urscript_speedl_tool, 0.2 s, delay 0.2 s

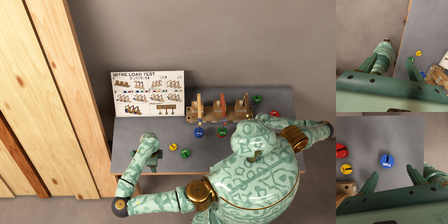R 474 1851 843, 30 95 -5, 17 -10 -98, 78. L -139 1651 639, 3 100 -6, 7 5 100, 78. Base. Camera 1961, -4 87 49, 100 5 0

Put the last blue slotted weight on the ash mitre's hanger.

speedl(in_tool([-0.010, -0.010, 0.071, 0.45, 0.76, -0.39]), a=5) # right
rq_move(74) # right
speedl(in_tool([0.000, 0.000, 0.000, 0.00, 0.00, 0.00]), a=5) # left
rq_move(74) # left
set_base([0.000, 0.000, 0.00])
